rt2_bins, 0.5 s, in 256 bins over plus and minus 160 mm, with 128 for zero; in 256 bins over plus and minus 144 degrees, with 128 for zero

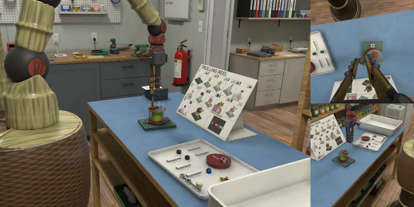R 596 134 197, 0 -1 -100, 22 97 -1, 25. Camera -143 -969 553, 53 79 -30, 84 -55 2

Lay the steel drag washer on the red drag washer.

0 140 167 111 128 128 127 217
